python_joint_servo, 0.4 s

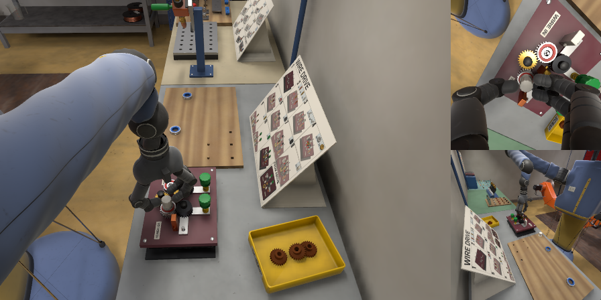R joints 120 49 -119 131 -73 10 151, 579 -257 103, 0 0 -100, 96 30 0, 23, tips 0 -24 158, 15 22 160, -15 22 160. Torso joints 609. Base. Camera 590 -725 730, 21 67 -71, 96 -29 1
arm.servo_j([2.088, 0.855, -2.081, 2.288, -1.276, 0.181, 2.644])
arm.gripper.move(0.023)
arm.move_thumb(0.000, -0.024, 0.158)
arm.move_index(0.015, 0.022, 0.160)
arm.move_middle(-0.015, 0.022, 0.160)
torso.move(0.609)
base.move(0.000, 0.000, 0.000)

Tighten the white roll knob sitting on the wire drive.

arm.servo_j([2.104, 0.850, -2.104, 2.285, -1.263, 0.186, 1.884])
arm.move_index(0.015, 0.021, 0.160)
